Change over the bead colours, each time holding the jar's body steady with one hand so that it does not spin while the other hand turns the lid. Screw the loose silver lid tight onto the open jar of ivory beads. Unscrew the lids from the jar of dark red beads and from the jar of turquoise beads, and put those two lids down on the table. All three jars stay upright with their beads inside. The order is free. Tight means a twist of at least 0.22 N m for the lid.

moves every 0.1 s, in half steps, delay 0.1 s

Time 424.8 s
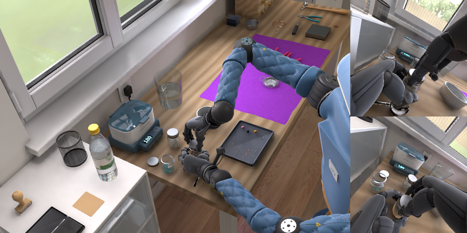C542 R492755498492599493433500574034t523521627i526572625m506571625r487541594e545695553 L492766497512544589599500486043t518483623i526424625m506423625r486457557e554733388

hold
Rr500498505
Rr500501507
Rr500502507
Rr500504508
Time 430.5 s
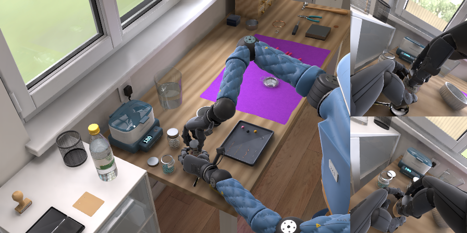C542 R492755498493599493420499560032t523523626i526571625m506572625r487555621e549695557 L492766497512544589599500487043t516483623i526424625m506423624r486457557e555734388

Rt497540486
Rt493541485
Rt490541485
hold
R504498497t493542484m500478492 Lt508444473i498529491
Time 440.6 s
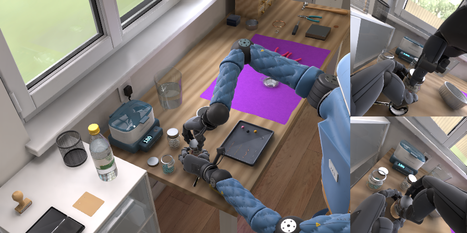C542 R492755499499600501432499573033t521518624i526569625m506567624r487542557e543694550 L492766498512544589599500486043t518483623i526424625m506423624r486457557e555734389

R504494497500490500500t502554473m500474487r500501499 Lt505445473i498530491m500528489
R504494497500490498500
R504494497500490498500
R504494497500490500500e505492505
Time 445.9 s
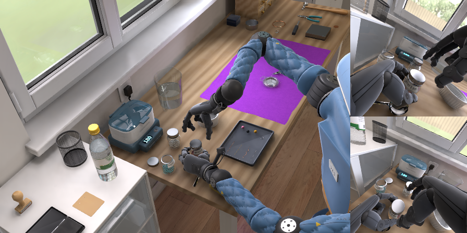C542 R495745503485597479417499556065t517498624i528597626m506563613r487540566e562699568 L492766497513544589599500486043t517483623i526424624m506423624r486457557e555733389

Rm500488474
hold
Rm500499494
Rm500500495
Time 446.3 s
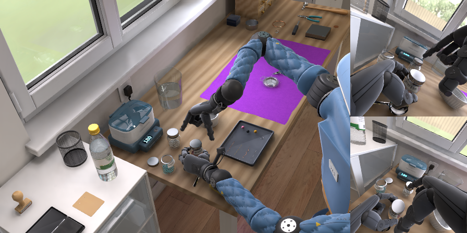C542 R495745503485597479417499556070t517488622i529604624m506544579r487540566e562699568 L493766497513544589599500486043t517483623i526424624m506423624r486457557e555733389

R504498501494500503500t500505502i499494501
R507500505483500507500t500511502i499489501
R507502507476500513500i499490500
R508504509472500515500t500511500i499493499
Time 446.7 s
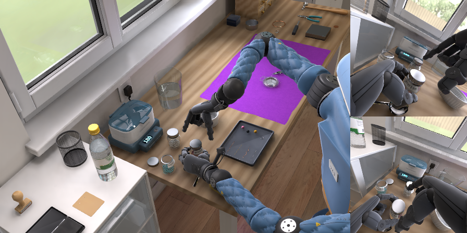C542 R496745503481594471417501556057t517495624i528594626m506544575r487540566e566701570 L493766498513544589599500486043t517483623i526424624m506423624r486457557e555733389

R508504509470498516500t500508500i500497499
R508504509468498516500t500514501i499488501m500500499r500500499
R508506509469500518500t500501500i500499500m500500499r500500501
R508508509471500518500t500507500i499493500r500501500
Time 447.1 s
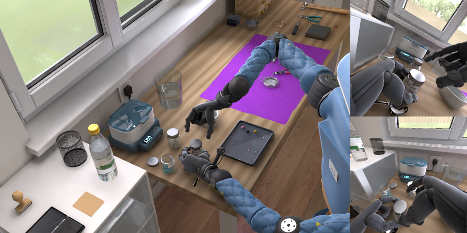C542 R497747505470582451416503555040t517508624i527585626m506544574r487540566e579707576 L493766498513544589599500486043t517483623i526424624m506423624r486457557e555733389

R508510509470500516500t501526496i498475495m500500498r500501498
R508514509468500516500t500501500i500499500m500500501r500501500e552524506
R506518509469500518500t500492500i501509500r500500501
R506524509469500518500t500484500i502516501
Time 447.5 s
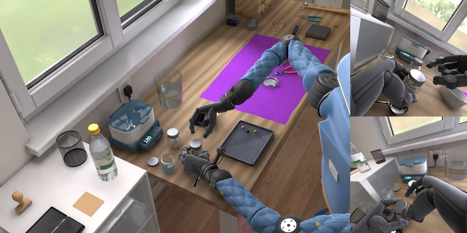C542 R497749506461564434416504554025t517518624i526575625m506544574r487541566e592712579 L493766498513544589599500486043t517483623i526424624m506423624r486457557e555733389

R507532507470500516500
R505536507472500515500
R505530503480498512500
hold
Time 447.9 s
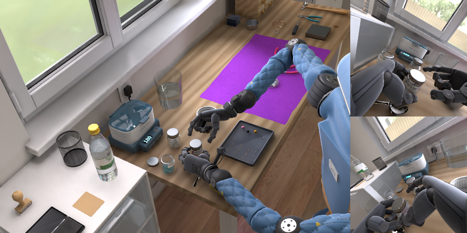C542 R498757507454541421415506552042t517506623i527586625m506544575r487541567e600718579 L493766498513544589599500486043t517483623i526424624m506424624r486457557e555733389

R504498499
hold
R502496500
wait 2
R502494498
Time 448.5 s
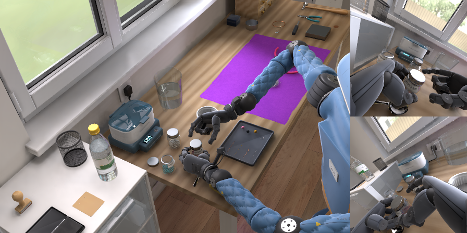C542 R498757507454541421415506552042t517506623i527586625m506544575r487541567e600719579 L493766498513544589599500486043t517483623i526424624m506424624r486457557e555733389

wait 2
R502496500
hold
R500496498t500504500i500497500
R496498489t500507500i500495500
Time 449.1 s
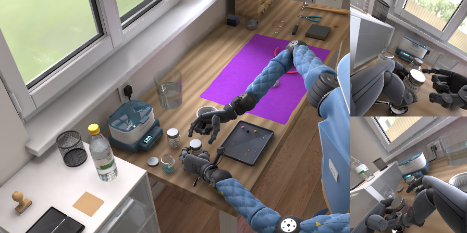C542 R498757507454541421415505552042t517506623i527586625m506544575r487541567e600719579 L493766498513544589599500486043t517483623i526424624m506424624r486457557e555733389

R492500479t501525498i498477497m500500498r500500498
R490498478t500502500i500498500m500500499r500499500
R490496478m500500501
R492496481m500500501r500500501
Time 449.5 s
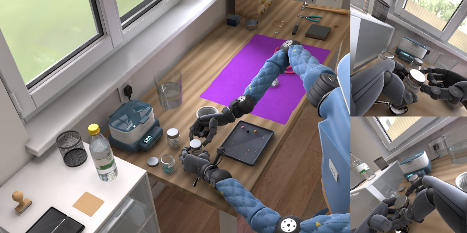C542 R496758503454541421415505552024t517519623i526575625m506544574r487540566e594718579 L493766498513544589599500486043t517483623i526424624m506424624r486457557e555733389

R495496485
R496496489
R498496492
R501496496
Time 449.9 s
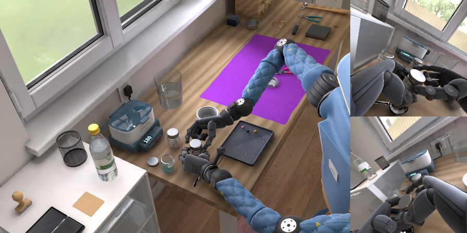C542 R494758500454541421415505552034t517512623i527581625m506544575r487540567e588715578 L493766498513544589599500486043t517483623i526424624m506424624r486457557e555733389

hold
hold
hold
R502498500493504497500t500506500i500495500
R504496499487506494500
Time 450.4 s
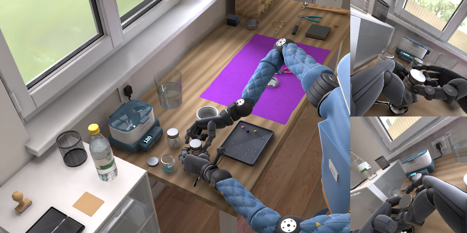C542 R494758500454541421415505552034t517512623i527581625m506544575r487540567e587714578 L493766498513544589599500486043t517483623i526424624m506424624r486457557e555733389

R504496499491502496500t500506500i500495500
Rt500504500i500495500
R502496500500500500500i500495500
R504496499t500503500i500499500
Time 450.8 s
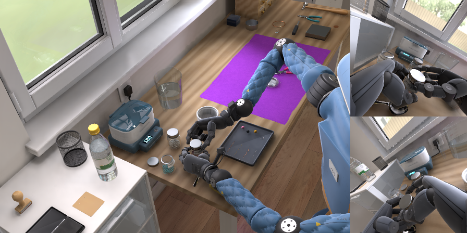C542 R494758500454537420416511553025t517518623i526576625m506544575r487540567e587714578 L493766498513544589599500486043t517484623i526424624m506424624r486457557e555733389

Rt500501500i500498499
Rt500505500i499493499m500500498r500500498
Rt500508499i499489498m500500497r500500497
Rt500509499i499489498m500500497r500500497
Rt501510499i499488498m500500497r500500497
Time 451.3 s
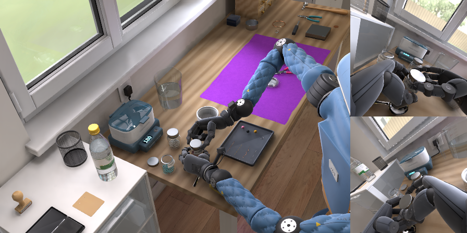C542 R494758500454537420416511554022t517520623i526574625m506544572r487540564e588714578 L493766498513544589599500486043t517484623i526424624m506424624r486457557e555733389

Rm500500497r500500497
Rt501509498m500500497r500500497
R501496496508500498500m500500497r500500497
R499496494513500495500
R499496494511500496500m500500497r500501497
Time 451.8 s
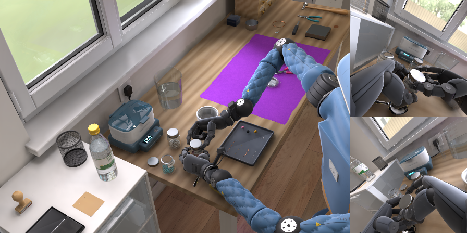C542 R494758500454539421416511554022t517520623i526574625m506544568r487541560e587714578 L493766497512544589599500486043t517484623i526424624m506424624r486457557e555733389

R499498496
Rm500500497 Lt507444473i498529492
R501498496t501510499m500501498r500501499
hold
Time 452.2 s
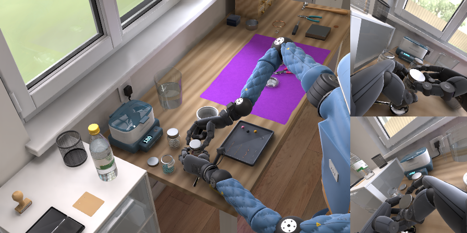C542 R493757499454544423417509554022t517520623i526573625m506544565r487541557e585713577 L492766497512544589599500486043t517483623i526424624m506424624r486457557e555733388

hold
hold
Rt502524494i498476493m500500501r500500501
Rt505541484i497460482m500499502
Rt508553473i496450470m500500501
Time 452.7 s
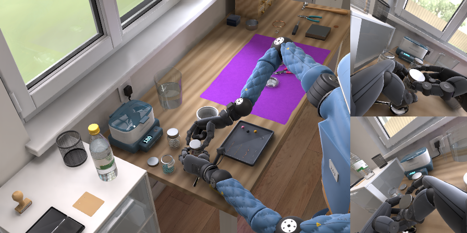C542 R493757499454544423417510554022t517520623i526573625m506545564r487542557e585713577 L492766497512543589599500486043t517483623i526424625m506424624r486457557e555733388

Rm500500499 L506498501
R500498500500500500500t509552473i495449469r500500499
Rt509550474
Ri495447469
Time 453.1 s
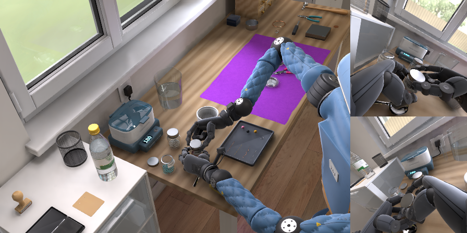C542 R494757498455544422416511554018t515525622i526574624m506545564r487542558e585712577 L493766497512544589599500486043t516483623i526424625m506423624r486457557e555733388

hold
R498500502
R500500502
hold
hold
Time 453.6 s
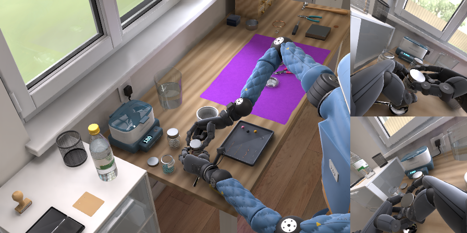C542 R494757498456544422416511554018t515525622i526575624m506545564r487542557e585712577 L493766497512544589599500486043t516483623i526424625m506423624r486457557e555733389

hold
hold
Rt511548475
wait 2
Rt509543479i496450475m500501499r500501499
Rt508537484i496456481m500501498
R498500500t507531489i497462486r500501498
R498500498t506524493i497468491
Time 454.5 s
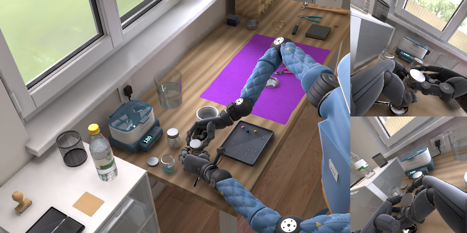C542 R494758498455544422416511554019t516525622i526575624m506545563r486543556e585713577 L493766497513544589599500486043t516483623i526424625m506423624r486457557e555733388

Rt506518496i498476494
R499500496t505516497i498481496
Rt504515497i498483496m500500501r500500501
R501498496t504511498i499487497
